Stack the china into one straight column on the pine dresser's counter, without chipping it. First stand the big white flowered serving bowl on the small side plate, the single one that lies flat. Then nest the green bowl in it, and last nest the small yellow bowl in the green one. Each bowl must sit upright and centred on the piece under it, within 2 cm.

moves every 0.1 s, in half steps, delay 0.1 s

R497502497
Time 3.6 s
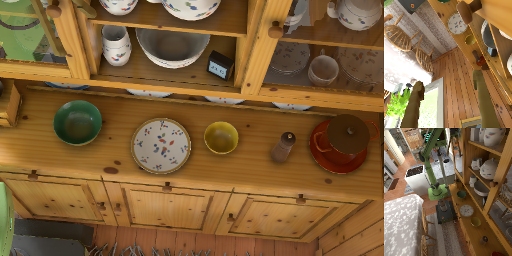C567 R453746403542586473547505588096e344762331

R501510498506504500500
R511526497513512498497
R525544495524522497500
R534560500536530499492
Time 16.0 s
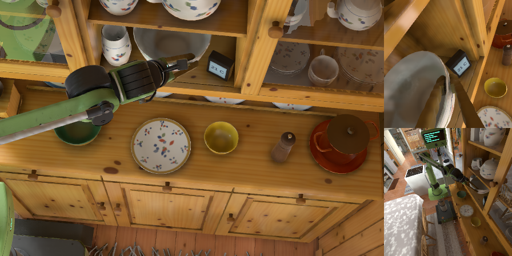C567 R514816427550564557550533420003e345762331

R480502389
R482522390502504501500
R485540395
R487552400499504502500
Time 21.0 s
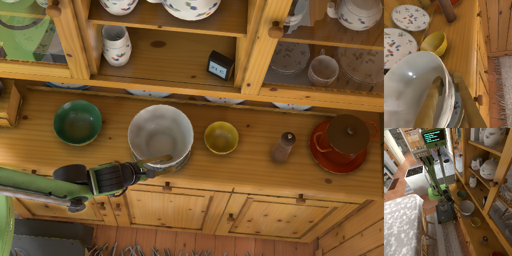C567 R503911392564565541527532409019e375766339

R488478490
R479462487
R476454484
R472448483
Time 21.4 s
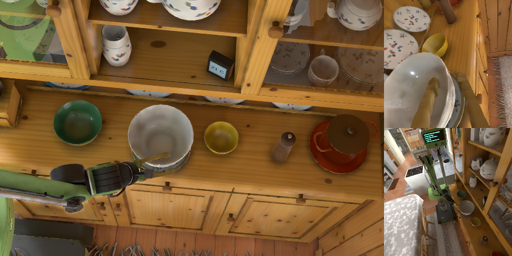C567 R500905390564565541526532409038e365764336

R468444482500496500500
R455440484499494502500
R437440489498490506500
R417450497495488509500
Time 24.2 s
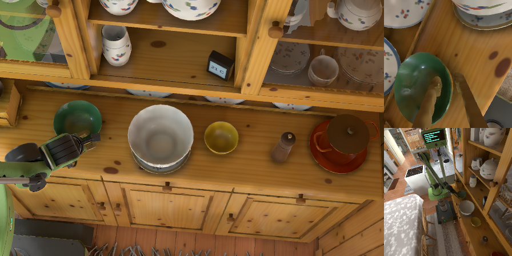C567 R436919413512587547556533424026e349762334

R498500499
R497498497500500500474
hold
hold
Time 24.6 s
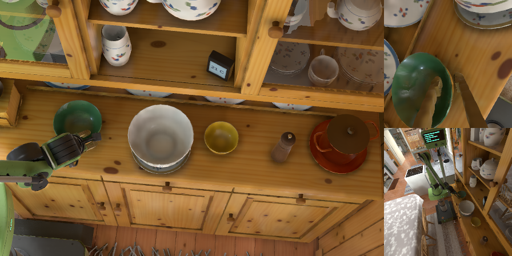C567 R436919413512587547556533424018e349762334

hold
hold
R498498499
hold
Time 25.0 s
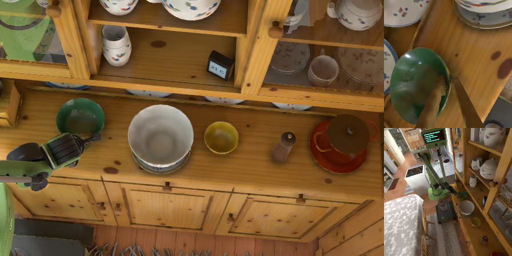C567 R436919413512587547556533424003e349762334

hold
R499496497
R499482497
R496464499
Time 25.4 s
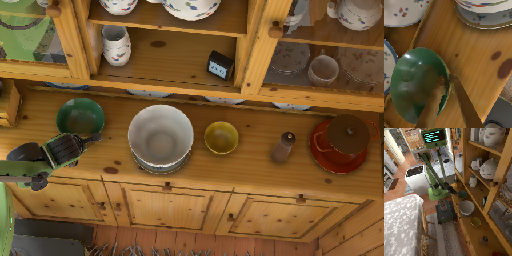C567 R437919413512588547556533424003e348762333

R496456499
R497458497
R499472497
hold
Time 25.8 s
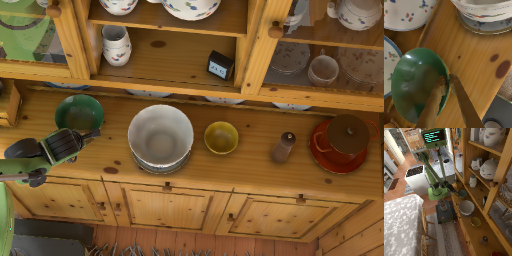C567 R436911413512588546556532424003e339762328

hold
hold
R508482494
R522466490
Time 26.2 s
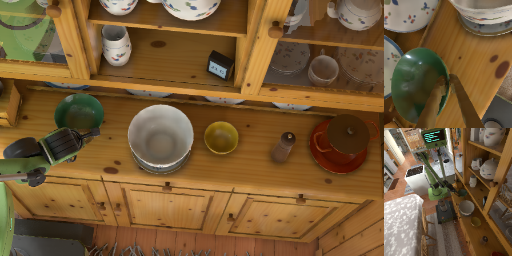C567 R437910413513588546556532424003e338762327

R538448485
R552436483501502498500
R563426478497504497500
R568422477495506496500
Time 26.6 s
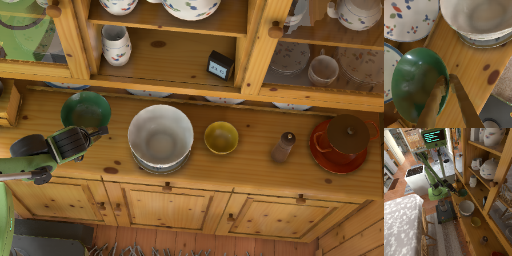C567 R446899410513588546556532423003e334762325

R575424475495508496500
R580432473493510496500
R589444471494510494500
R595460471494510494500
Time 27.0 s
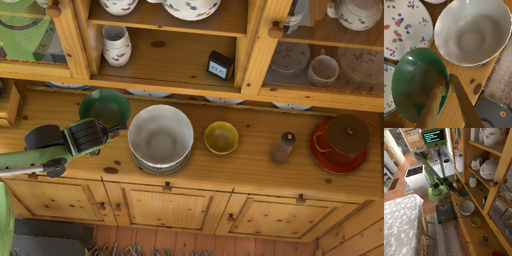C567 R463884406517590540552526418003e335762327

R601478471493510496500
R601498471493510496500
R597522472495510496500
R588542473495510496500
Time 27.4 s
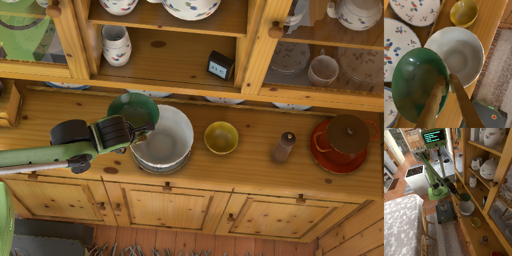C567 R486881401522592534547520414003e350762332

R567564479497508497500
R545576485497506497500
R522572490
R506558495
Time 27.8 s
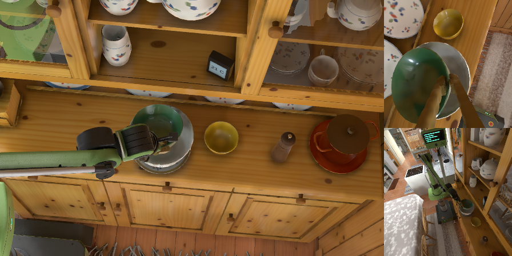C567 R499895398526592529542517411003e366764337

R499546497
R497534497
R497518497
R497504497
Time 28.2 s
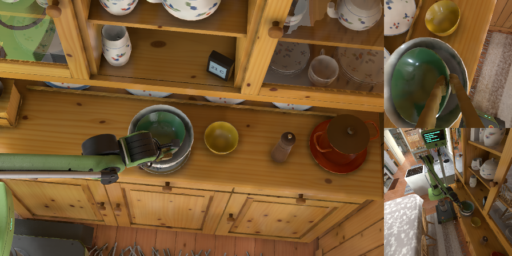C567 R500905397526592529542516411003e371765339

hold
hold
R496498499
R498504499
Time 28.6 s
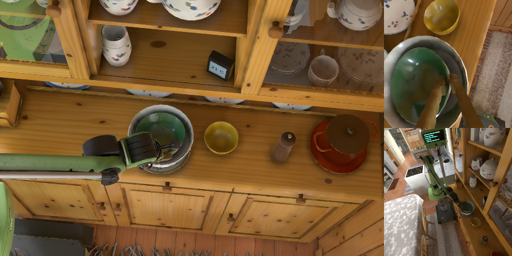C567 R500905397526592529542516411003e372765339

R498508499
R498508499
R496506499
R496508499
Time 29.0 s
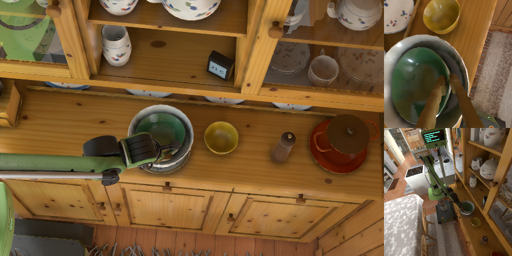C567 R500907398526592529542516411003e373766340

R499508497
R499506497
R497504497
R497504497
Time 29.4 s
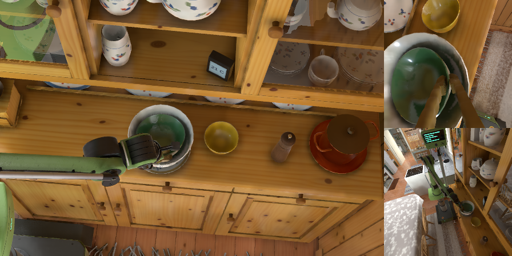C567 R500909398526592529542516411003e375766340

R497504497
R499504497
R498504499
R496504499
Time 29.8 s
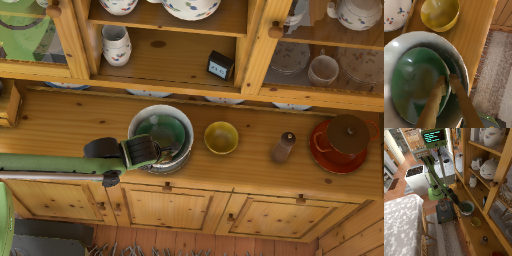C567 R500911398526592529542516411003e376767341

R497504497
R497506497
R498506499
R498506499
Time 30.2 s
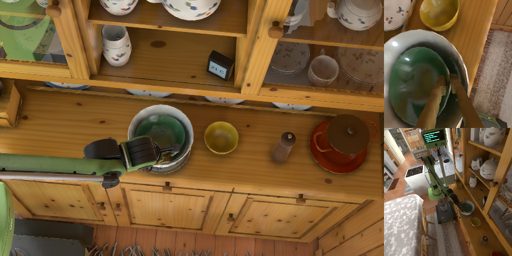C567 R500912398526592529542517411003e377767341

R496498499
hold
hold
R499498497
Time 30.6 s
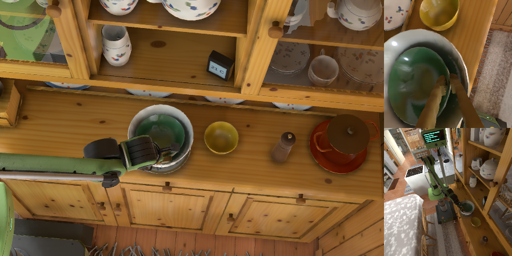C567 R499912398526592529542517411003e376767341

hold
hold
R499500497499500497510
R499500497499500497507
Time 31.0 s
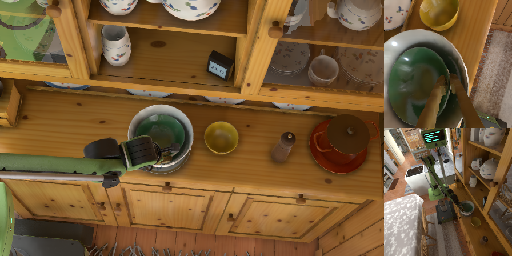C567 R500912398526592529542516411004e376767341

R499500497500500500500
hold
R499492496
R498474493
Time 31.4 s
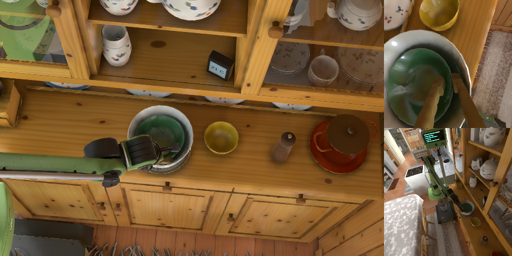C567 R500911398526592529542516411013e376767341

R499458489
R500450487
R502446486
R507440485503500499500
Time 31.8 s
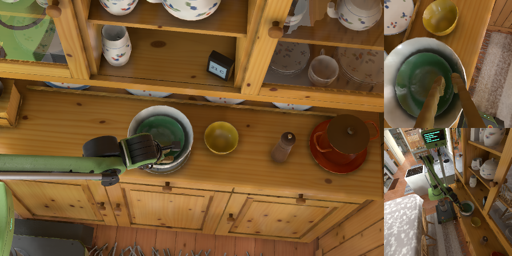C567 R500902396526592529542516411013e369765338

R519440485503500497503
R542448486506498495500
R564464489511496493509
R585484495513494492500
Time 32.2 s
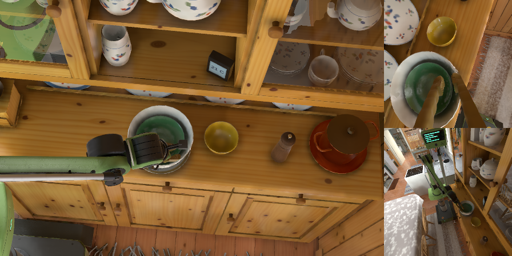C567 R509891394528590533544519412022e369765337

R594504502516494490508
R596526507518494489500
R592542508519494487508
R584554512519492487500
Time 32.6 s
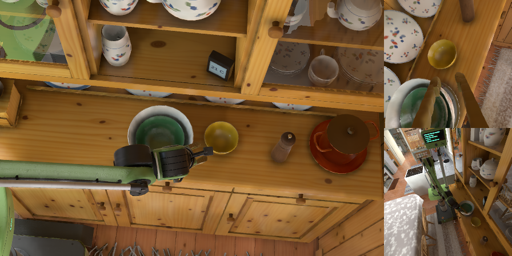C567 R530895396532583546550526417034e387770338

R574558513516494488500
R563556511514496490500
R550546509511496493500
R534534504506498495500
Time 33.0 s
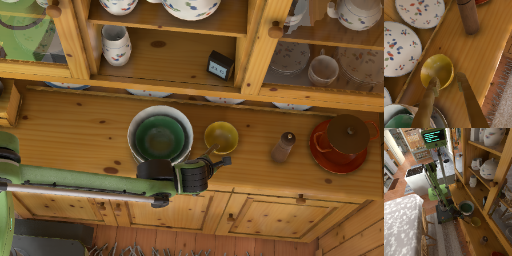C567 R544907400535576555555531423035e405779340

R520520502
R506506500503500499500
hold
R497500497500500500500
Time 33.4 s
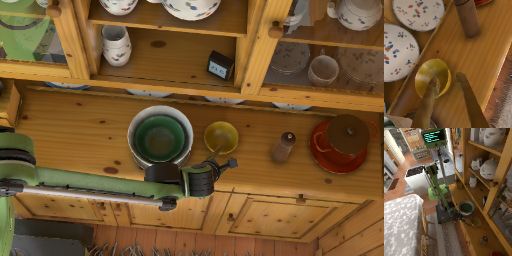C567 R547910400535574557556532423035e409781340

hold
hold
hold
R506514508
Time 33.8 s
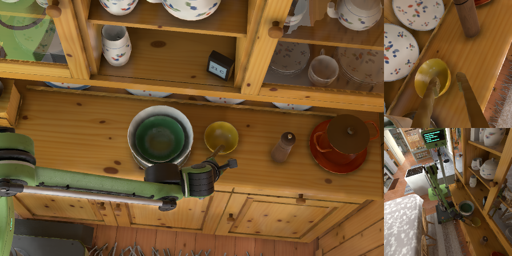C567 R547910400535575557556532423035e409781340

R514532523502500501492
R521544534
R523546534500500500488
R518538529
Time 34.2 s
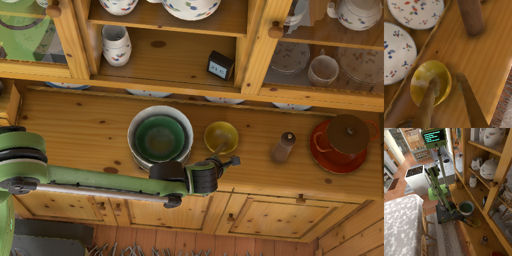C567 R551918407535574557555533423027e416787344

R514528521
R506514508
hold
hold
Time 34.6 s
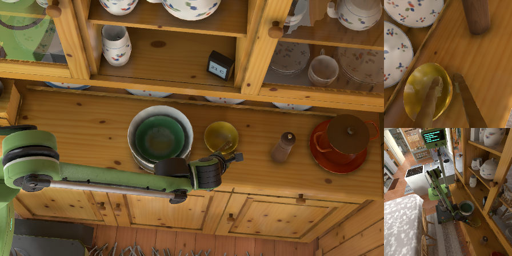C567 R553922410535575557555532423023e420790346

R497498497500500500478
hold
hold
hold
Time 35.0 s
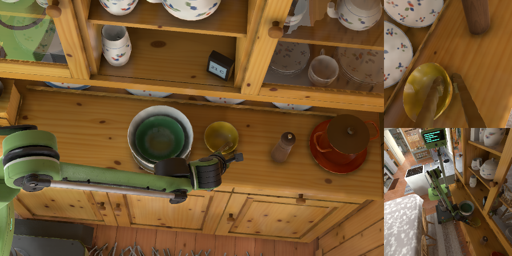C567 R553922410535575557555532423009e420790346

hold
hold
hold
hold
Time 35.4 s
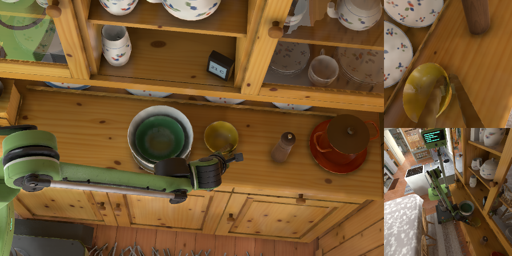C567 R553922410535575557555532423003e420790346

R498494499
R498480499
R497464497
R497456497
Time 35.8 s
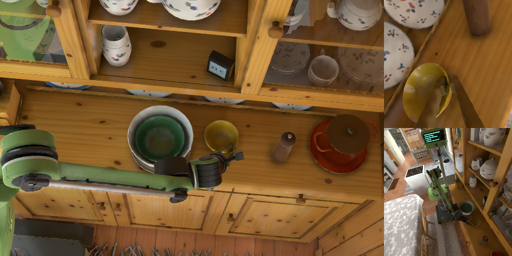C567 R553919410535575556555532423003e418788345

R499460497
R499476497
hold
hold
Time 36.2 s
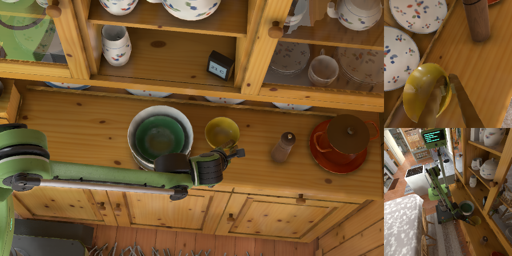C567 R553913410535575557555532423003e415786345

hold
hold
hold
R498500499
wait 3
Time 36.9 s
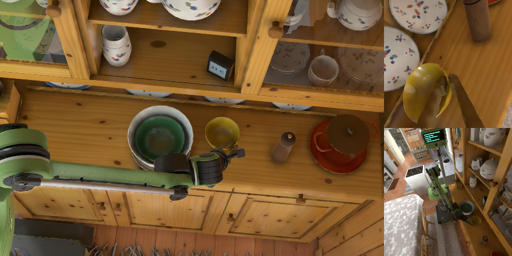C567 R553914410535575557555532423003e415786345

R490478499
R484456499
R471432497501504498500
R461418496499508497500
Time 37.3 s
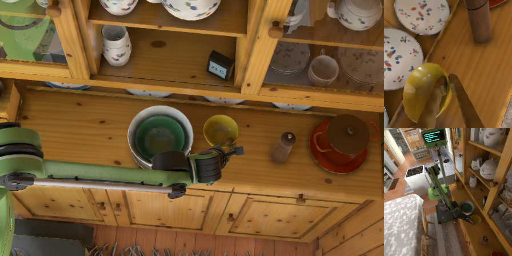C567 R550906410536575556555532423003e409781344

R447410496497510497500
R433410494495512496500
R418424493495510496500
R405442495495506494500
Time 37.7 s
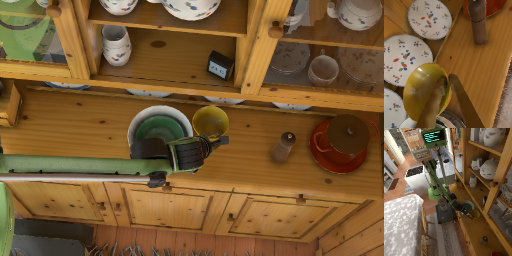C567 R537888409542576550549527417003e387770341

R393466494495498494500
R389490493493490496500
R394518492494484498500
R400544492494484498500
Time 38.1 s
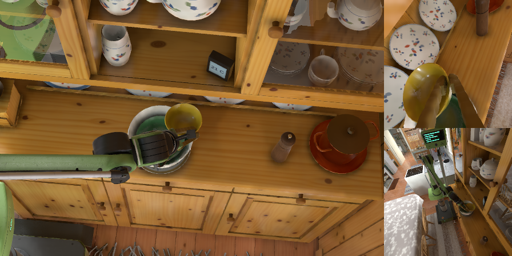C567 R514886407542577548554521419003e368764337

R421566490496486499500
R446580492496490501500
R473580494497494501500
R489566496
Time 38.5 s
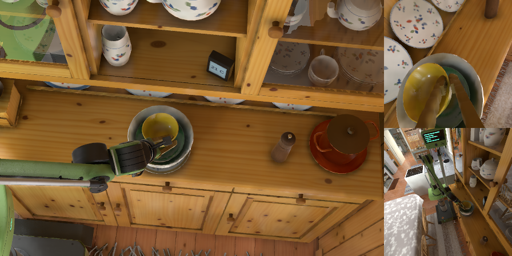C567 R502901406540577549560518422003e370765338

R495550496499498502500
R497538497
R497520497
R497506497
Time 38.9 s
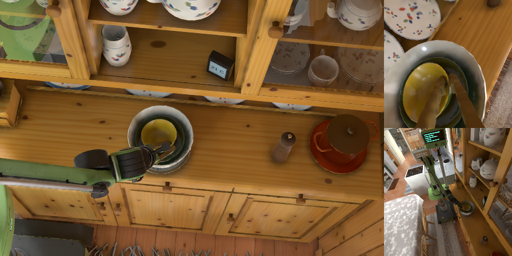C567 R502910405540577549561518423003e377767340

hold
hold
hold
R498502499
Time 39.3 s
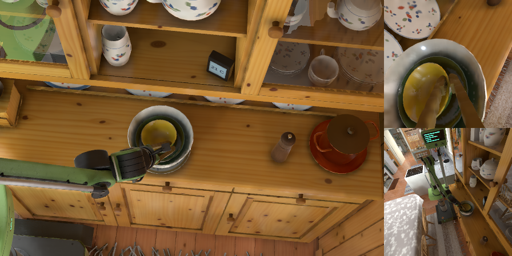C567 R502910405539578549561518423003e377767340

R498506499
R498510499
R498508499
R498506499
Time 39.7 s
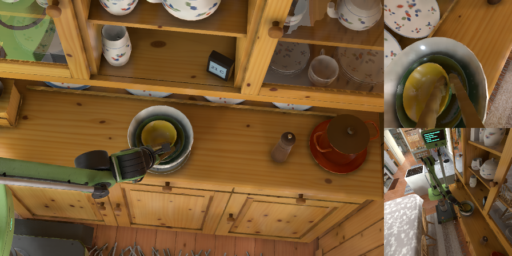C567 R502912406540578549561518423003e379768341

R498506499
R497506497
R497506497
R497504497
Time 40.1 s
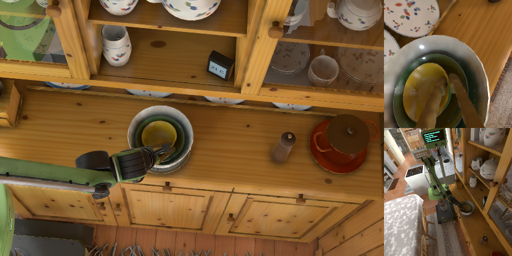C567 R502914406539578549561518423003e381768341

R499504497
R499506497
R498508499
R496506499
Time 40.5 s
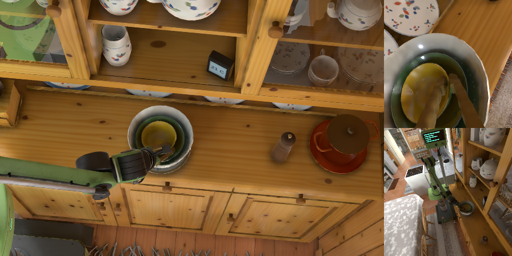C567 R502915406539577550561519423003e382769342

R499506497
R497500497500500500500
hold
R496496499
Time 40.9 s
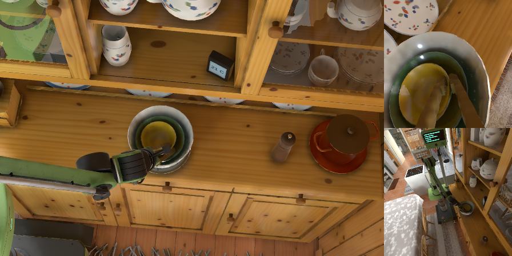C567 R502916406539578549561519423003e382769342

hold
hold
hold
R499500497500500500510
R499500497500500500506
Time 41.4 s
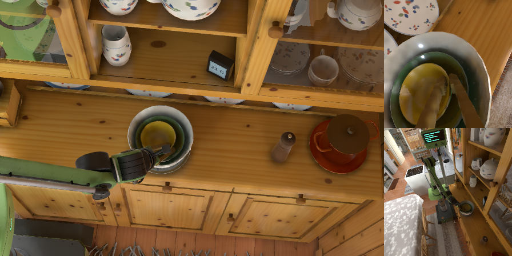C567 R502915406539578549561519423003e382769342

hold
hold
R499496496
R500482494
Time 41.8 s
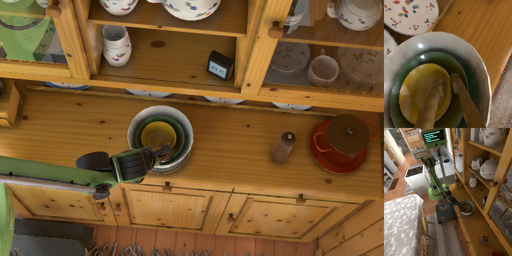C567 R502915406539578549561519423012e382769342

R500466492
R504452489
R504442487501500498503
R500436485
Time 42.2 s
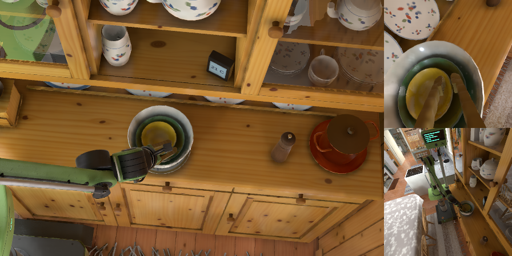C567 R503906404539578549561518423012e375766339

R493432483501500498516
R476430476
R458426468500500500523
R440424463
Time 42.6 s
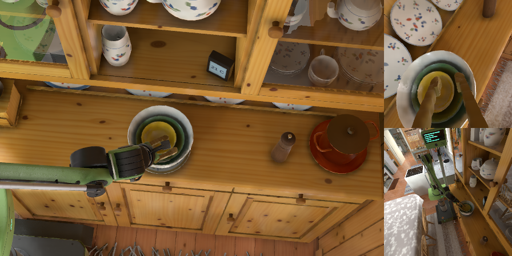C567 R499891400539578549561518423034e359763334

R437426461501500498521
R440434463
R446442466503500499509
R458456474
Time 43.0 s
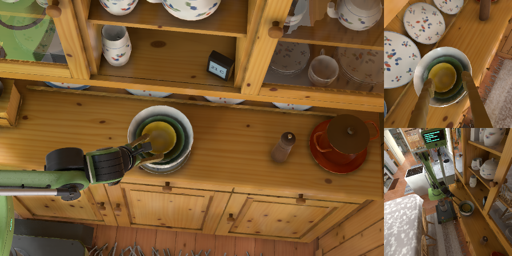C567 R487877392539578549561518423059e336762328

R470470482
R484484491
R494494494500500500500
hold
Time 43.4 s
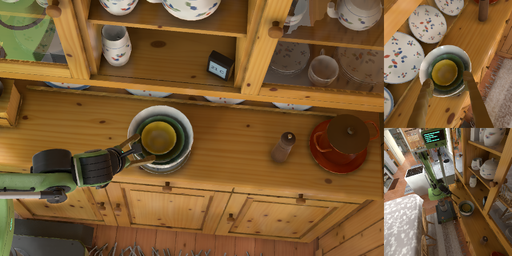C567 R483873390539578549561518423060e329762327

hold
hold
hold
hold
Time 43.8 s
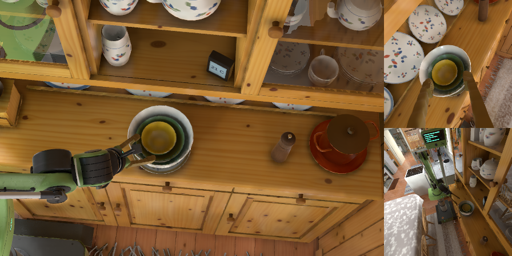C567 R483873390539578549561518423060e329762327

hold
hold
hold
hold
